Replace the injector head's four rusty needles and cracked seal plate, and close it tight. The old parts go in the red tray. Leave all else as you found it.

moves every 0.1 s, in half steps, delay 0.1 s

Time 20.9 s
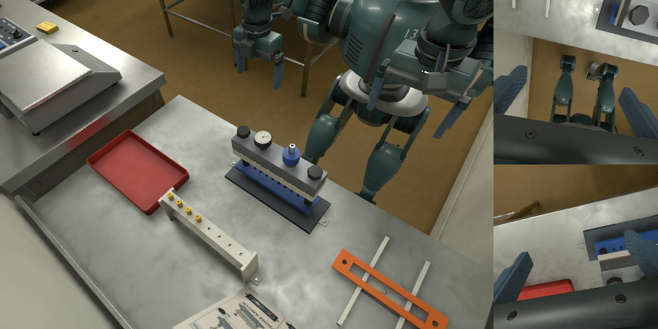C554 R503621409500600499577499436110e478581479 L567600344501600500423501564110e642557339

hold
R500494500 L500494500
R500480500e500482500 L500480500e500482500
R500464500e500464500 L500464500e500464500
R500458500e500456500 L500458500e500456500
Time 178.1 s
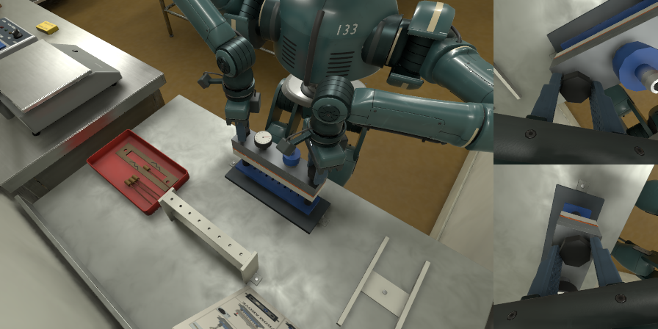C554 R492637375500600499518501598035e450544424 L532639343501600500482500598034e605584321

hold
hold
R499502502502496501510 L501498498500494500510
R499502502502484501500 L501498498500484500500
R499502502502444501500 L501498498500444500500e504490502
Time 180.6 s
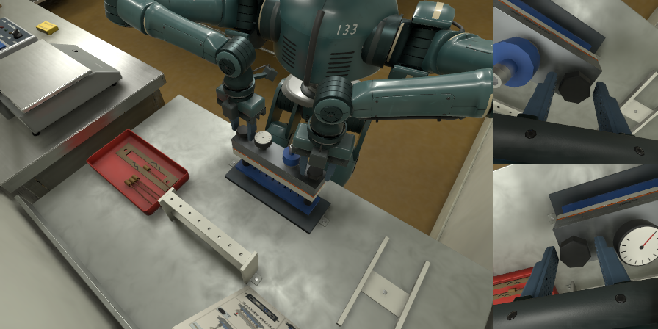C554 R492637376500600499581500441045e431573419 L532639342500600500597500474044e605567326

R500500500500382500500 L500500500503382499500
R500500500500382500500 L502500501503382499500e495472515
R500500500500390500460 L500500500500390500460
R500500500500430500460 L500498500500430500460
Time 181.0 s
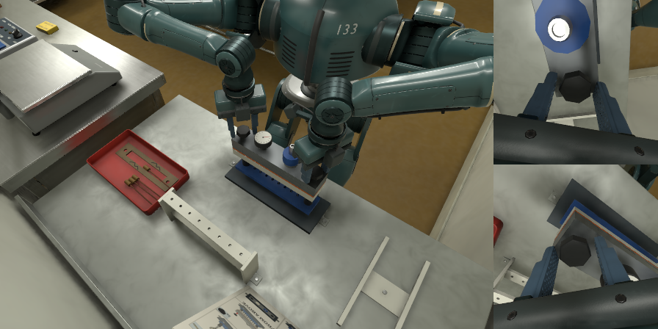C554 R492638376500600500597500524045e430578418 L532639342500600501582499557044e604561329

R500500500500474500460 L500500500500474500461
R501500498500496500464
R501500498500510500500e502490501 L500500500501510498500
R501500498500550500500e504484502 L500500500500550500500
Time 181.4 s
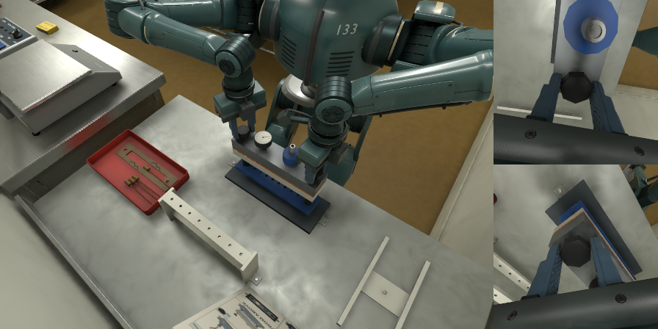C554 R492637376500600500590500543035e430580418 L532639342500600500569500573035e603559330

R501500498500594500500 L500500500500594500500
R501500498500616500500 L500500500500616500500
R500500500500620500500e507478504 L500500500500620500500
R502500501500620500500 L502500501499618502500
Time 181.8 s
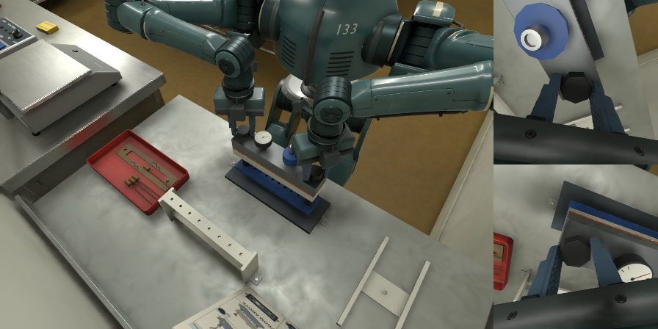C554 R492637376500600500597500477035e430577419 L532639342501600500599499513035e604563328

R503500499500622500500 L502500501499618502500e504518493
R503500499500620500500 L502500501499620502500
R503500499500620500500e510476503 L502500501499620502500
R503500499500618500500 L503500499499620502500
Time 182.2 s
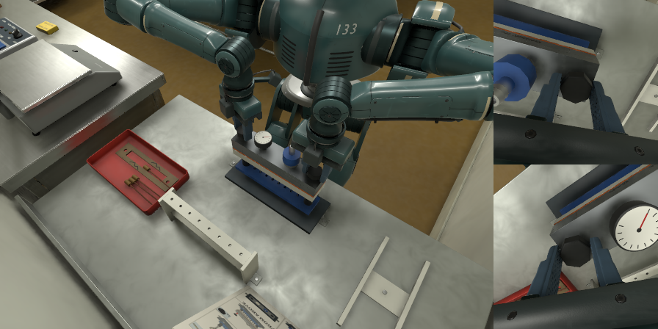C554 R492638376500600499543499410035e432572419 L532639343501600500572500431035e604568326

R503500499500618500500e510474503 L503500499500620500500e504518493
R503500499500620500500 L503500499500618500500
R503500499500620500500e512474503 L503500499500618500500
R503500499500618500500 L503500499500620500500
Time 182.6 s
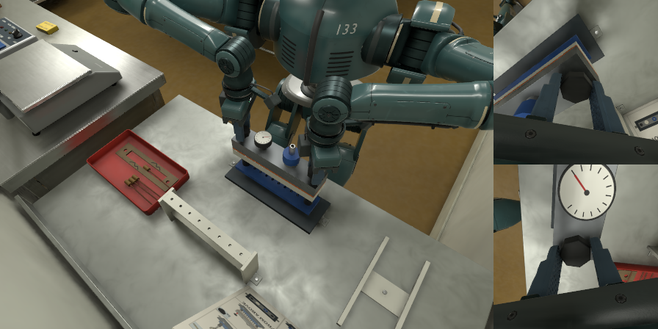C554 R492638376500600499456499410035e434567420 L532639343500600500492500400035e605573324

R503500499501618498500e513472504 L504500497500620500500e504514495
R503502499501620498500 L504500497500620500500
R503502499501620498500 L504500497500618500500
R503502499501620498500e518470504 L504500497500618500500e504514497
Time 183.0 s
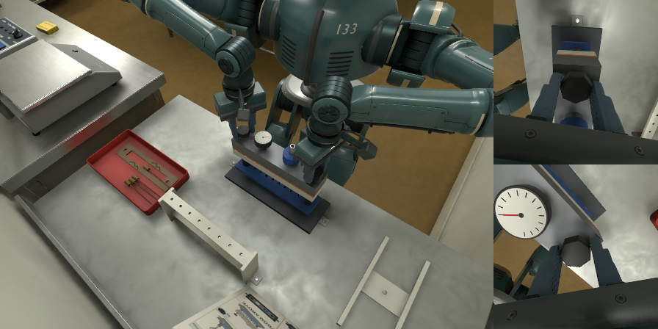C554 R492638376500600499403499477035e436561421 L532639343501600500417501444035e605577323

R503502499501618498500 L502500496500618500500
R502502501501620498500 L502500496500620500500
R502502501501620498500 L502500496499620502500e504514497
R502502501500620500500e527464504 L502500496499620502500
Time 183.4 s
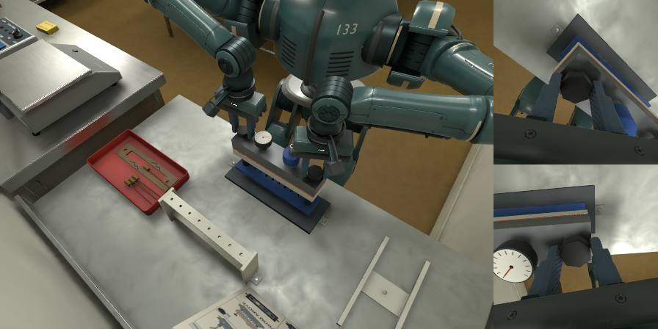C554 R492638376500600499421500561035e440555422 L532639343501600500404501529035e605580322

R502502501500618500500 L502500496500618500500
R502502501500618500500 L500500496500618500500
R502502501502612501500e536464504 L500500496500612500500
R502502501500570500500 L499500497500570500500
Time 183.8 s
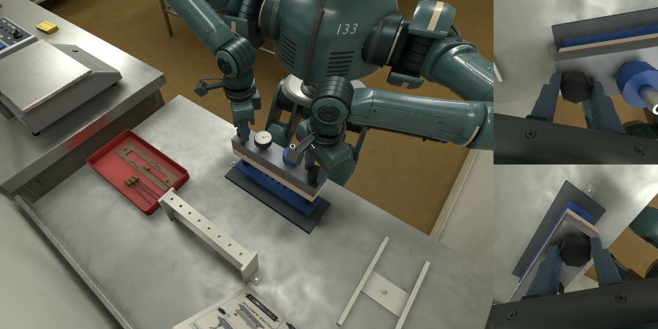C554 R492637375500600499497501600035e446547423 L532639343501600500461500592035e605583321

hold
R501502503500504500500
L499500497500500500500
hold
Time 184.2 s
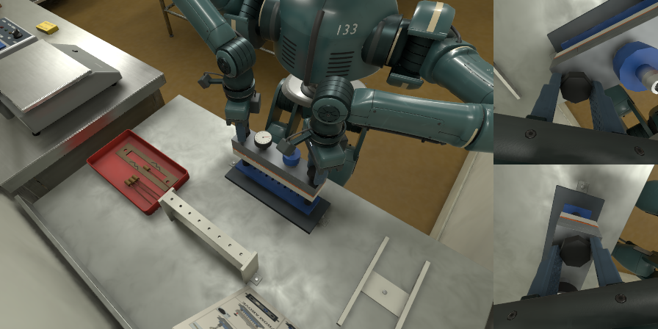C554 R492637375500600499519501598035e450544424 L532639343501600500481500598035e605585321

hold
R502502501501494498510 L499500497500494500510
R502502501501482498509 L499498497500484500500
R500500500500446500500 L499500497500444500500e504488502
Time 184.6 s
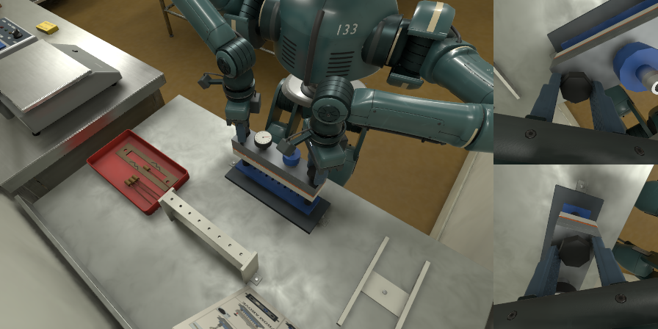C554 R492638376500600500516500599043e449544424 L532639343501600500479500598040e605585321

R498500499500408500500 L500500500502404501500
R500500500500390500500 L500500500500386500500
R500500500498386499500 L500500500500382500500e503484504
R500500500498386499500 L501500503500382500500
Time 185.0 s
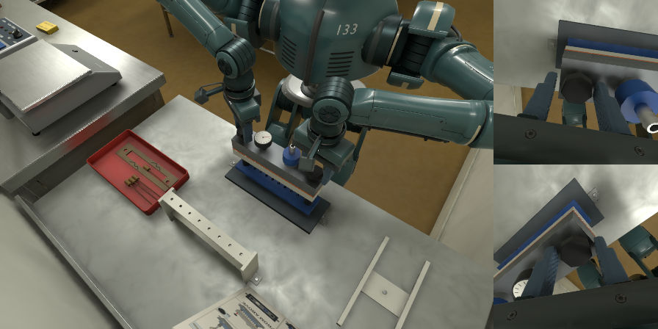C554 R492638375500600500450500587044e444550423 L532639342501600500421500561045e605583321

R500500500500388500500e478528496 L501500503500382500500
R498500499500388500500 L500500500500382500500
R500500500500386500500 L501500498500382500500e502482505
R500500500500386500500e484526497 L500500500500382500500
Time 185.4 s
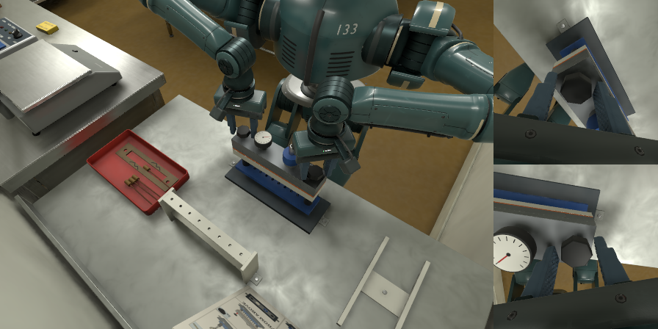C554 R492638375500600500402500520044e439557422 L532639343501600500402501478045e605579322

R500500500500386500500 L500500500500380500500
R501500498498386499500 L500500500500382500500
R501500498501386498500e488524497 L498500499500382500500e500482504
R500500500500386500500 L500500500500382500500
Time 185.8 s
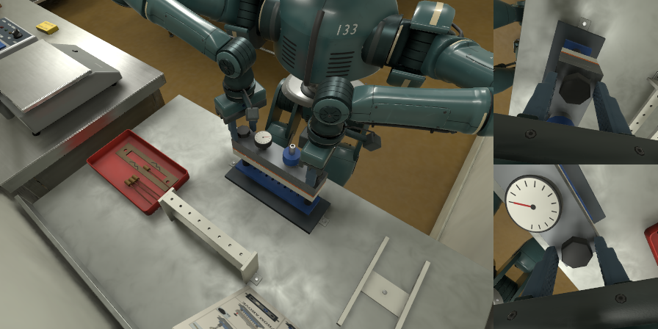C554 R492638375500600499420499439044e435563421 L532639342501600500455500411045e605576323

R500500500500388500500 L500500500500382500500
R500500500500388500500e490522497 L500500500500382500500e499480506
R500500500500386500500 L500500500500382500500
R500500500500386500500 L501500503500382500500
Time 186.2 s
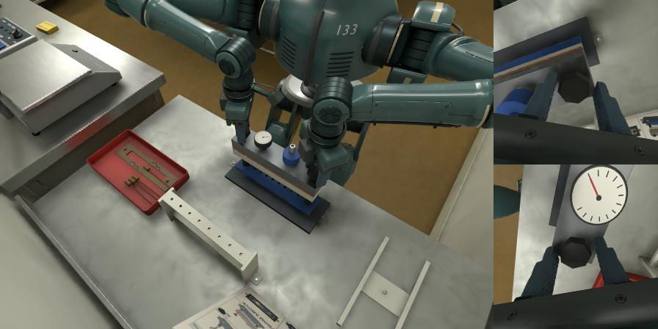C554 R492638375500600499493499400044e433568420 L532639342500600500541500409045e605572325

R500500500500386500500e492518498 L499500502500382500500e498478508
R500500500500386500500 L500500500500382500500
R500500500500386500500 L500500500500382500500
R500500500500386500500e495518497 L500500500500380500500e497474512
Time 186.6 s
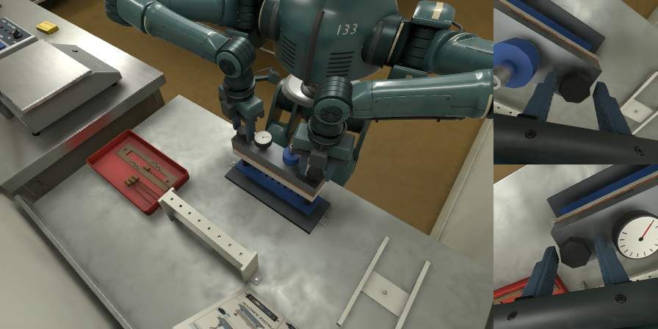C554 R492638376500600499570500429044e432573419 L532639343500600500596500473045e605567326

R500500500500388500500 L500500500501382498500
R500500500500388500500 L500498500503382499500
R500500500500394500460e496514498 L500500500500390500460
R500500500500434500460 L500500500500432500460
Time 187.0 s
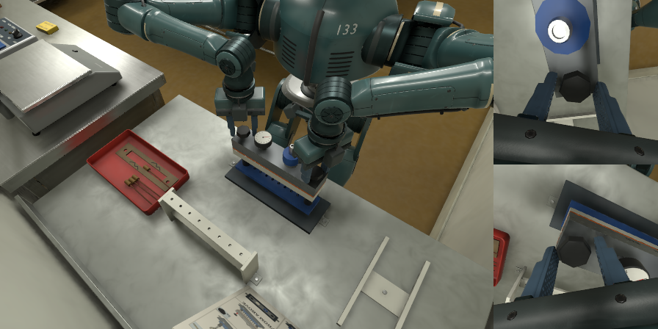C554 R492638376500600499600500505044e430577418 L532639342500600500582499558044e604562329

R500500500500476500460 L500500500500474500460
R500500500500496500465
R500500500500508500500 L500500500500508500500
R500500500500548500500 L500500500500550500500e502506496
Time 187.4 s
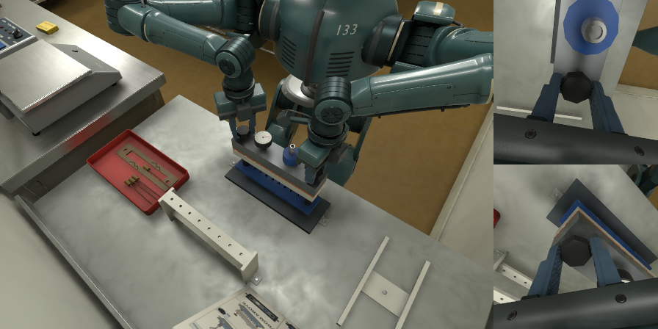C554 R492638376500600499597500524034e430578418 L532639343500600500568500573034e603560330

R500500500500590500500 L500500500500596500500
R502500501500610500500e505480503 L500500500500616500500
R502500501500614500500 L502500501500618500500
R502500501500614500500 L502500501499618502500
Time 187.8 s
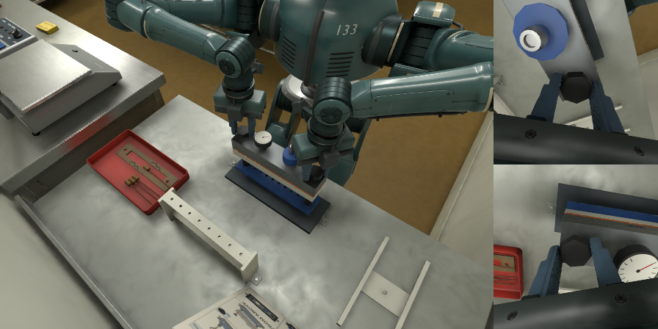C554 R492638376500600499592500460034e431576419 L532639342501600500599499513034e604564328

R502500501500614500500e507478504 L502500501499620502500e504520491
R503500499500614500500 L502500501499620502500
R503500499500614500500 L502500501499620502500
R503500499500616500500e507478504 L503500499500618500500e504518493
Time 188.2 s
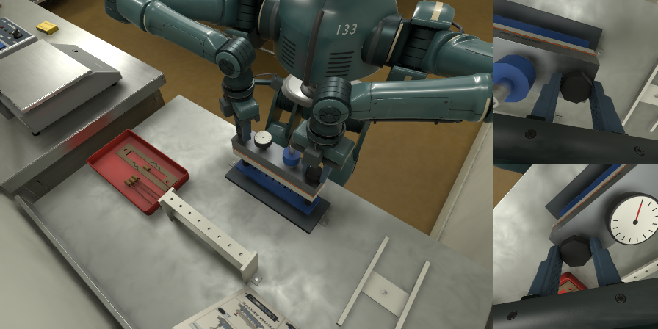C554 R492638376500600499530499405034e432571419 L532639343501600500572500431034e604569326

R503500499500616500500 L503500499500618500500
R503500499500614500500e509474504 L503500499500620500500
R503500499500614500500 L503500499500620500500
R503500499500616500500 L503500499500620500500e503516495
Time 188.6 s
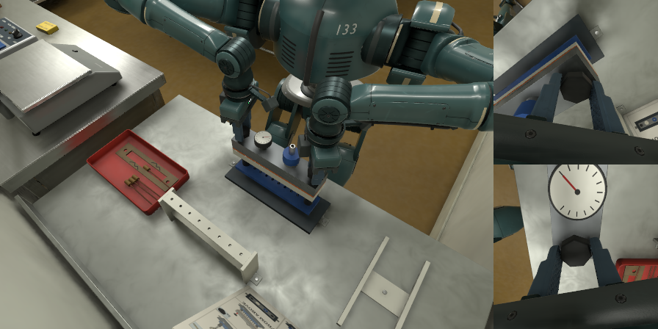C554 R492638376500600499447499415034e434567420 L532639343501600500492500400034e605573324

R503500499500614500500e513474504 L504500497500618500500
R503500499500614500500 L504500497500620500500
R503500499500616500500e515472505 L504498497500620500500e504516493
R503500499500614500500 L504498497500618500500
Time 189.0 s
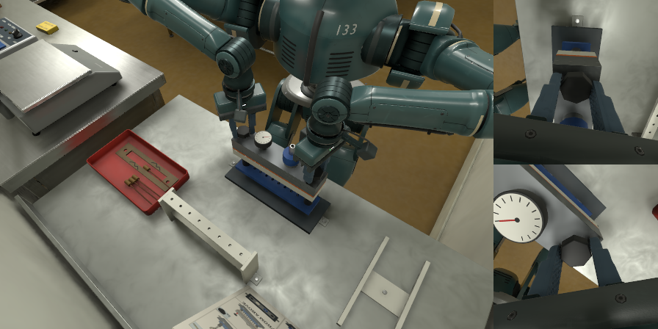C554 R492638376500600499401500484034e436561421 L532640343501600500417501444034e605577323

R503500499500614500500e518470504 L502498496500618500500e504512497
R501500498500616500500 L502498496500620500500
R500500500500614500500e522468504 L502498496500620500500
R500500500500614500500 L502498496500618500500
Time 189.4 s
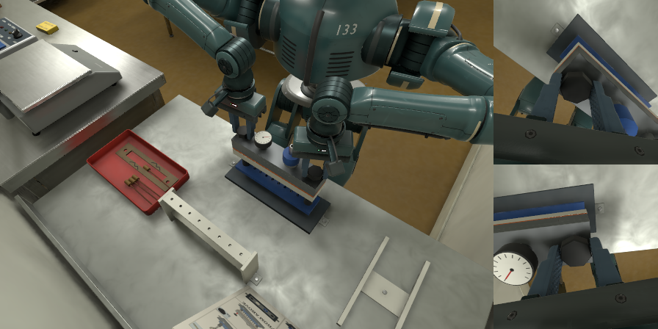C554 R492638376500600499424500564034e440555422 L532640343501600500404501529034e605580322

R500502500502614501500 L502498496500618500500e504510497
R500502500502616501500 L502498496499620502500
R500502500502610501500e536464504 L500498496499614502500
R500502500502570501500 L501498498500574500500
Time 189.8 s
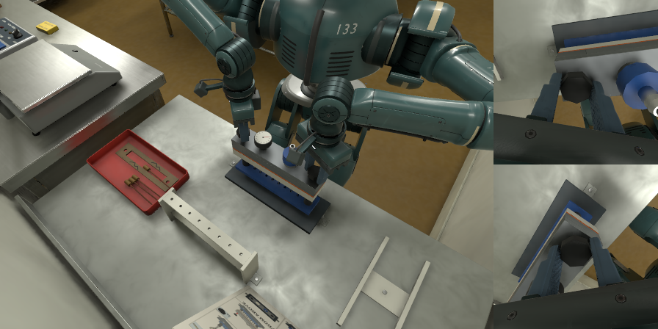C554 R492638375500600499496501600035e446548423 L532640343500600500459500591035e605583321

R499500502502530501500 L501500498500532500500
hold
hold
R499500502500504500513 L501500498498504499513
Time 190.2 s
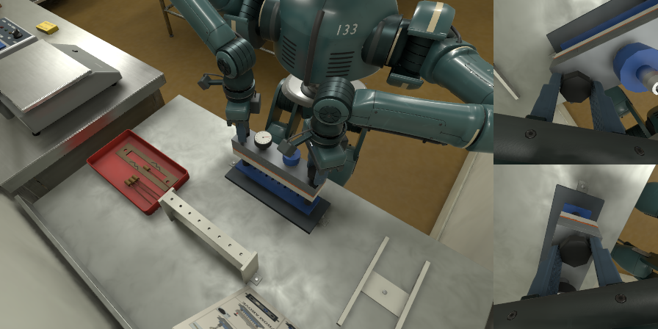C554 R492638375500600499516501599035e449545423 L532640343500600501480499598035e605585321

hold
L500500500500502500500
R500500500
R501496498 L500496500
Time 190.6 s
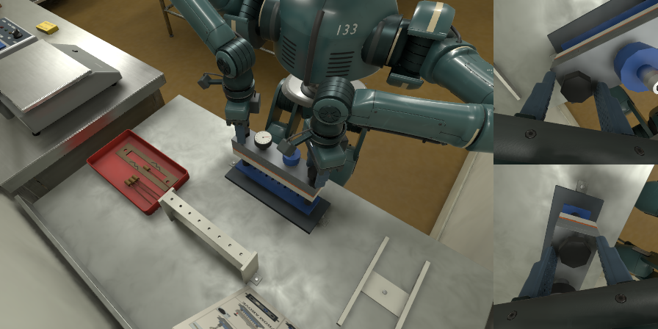C554 R492638376500600499517501598048e449545424 L532639343500600500481500598048e605585321

R501474498 L500474500
R500448500500500500505 L500448500500500500505
R498432508 L506430501e506462510
R497426514500500500512 L514426503500500500514
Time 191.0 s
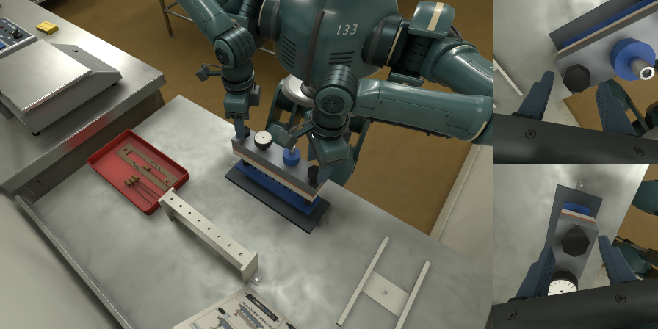C554 R492630376500600499518501598053e449544427 L532632343500600500481500598053e605582321

R497432523 L525434503
R496444531502500501517 L534444503500500500517
R497452538 L538452503
R496454540500500500516e477510542 L540456504499500497516
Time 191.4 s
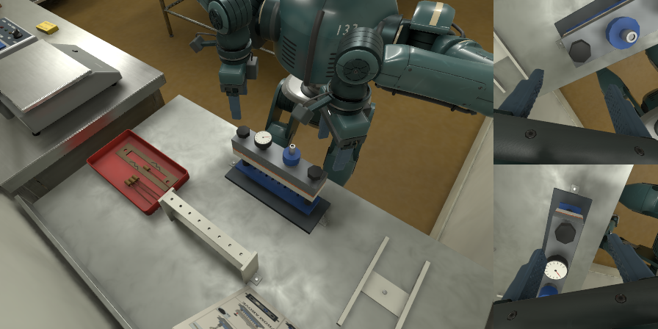C554 R491616382500600500518500598078e447541437 L538618343500600500481500598078e610576324

R495458538e474516539 L538460505
R495468533 L531466504500500500500
R497480519 L521480502
hold
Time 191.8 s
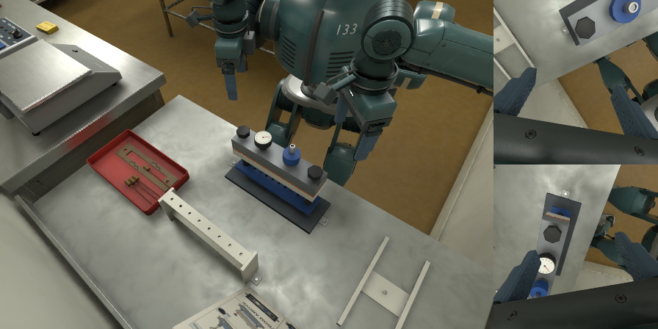C554 R490608390500600499518501598090e443543446 L546610344500600500481500598090e617573326

hold
R500502500
hold
hold
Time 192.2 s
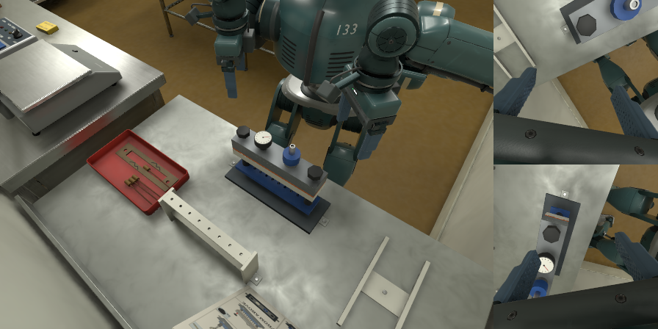C554 R490608390500600499518500598090e443543447 L546609344500600500481500598090e618573326

hold
hold
hold
hold
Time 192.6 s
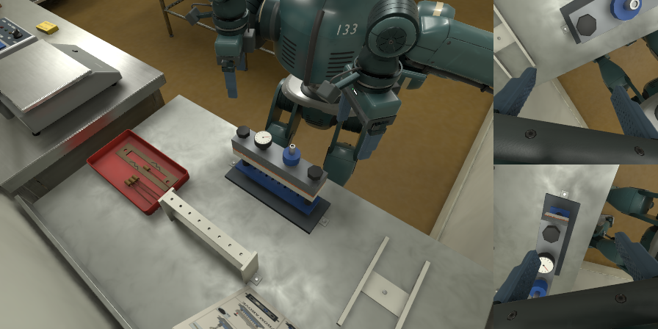C554 R491608390500600499518500598090e443543447 L546610344500600500481500598090e618573326

hold
hold
hold
hold
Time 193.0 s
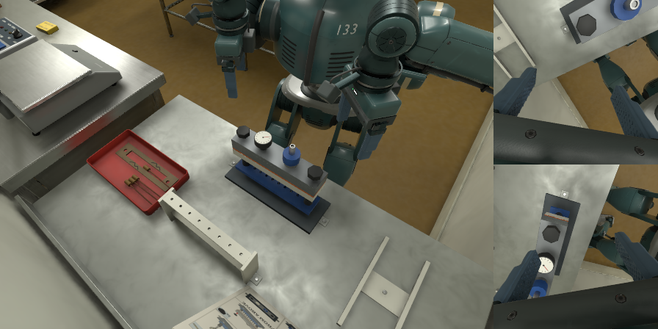C554 R491608390500600499518500598090e443543447 L546610344500600500481500598090e618573326

done
